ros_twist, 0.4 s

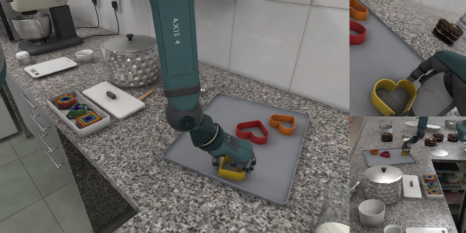R 550 -204 30, 18 18 -97, 72 -70 0, 41, tips 15 9 124, 15 85 125, 6 44 69. Base. Camera 190 -519 498, 43 71 -56, 84 -53 -3

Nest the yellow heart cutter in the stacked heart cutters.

twist: {linear: {x: -0.004, y: -0.002, z: -0.005}, angular: {x: 0.41, y: -0.55, z: -0.66}}
gripper: {position: 0.025}
thumb: {thumb_x: 0.000, thumb_y: 0.000, thumb_z: 0.000}
index: {index_x: 0.000, index_y: 0.000, index_z: 0.000}
middle: {middle_x: 0.000, middle_y: 0.000, middle_z: 0.000}
cmd_vel: {linear: {x: 0.000, y: 0.000}, angular: {z: 0.000}}
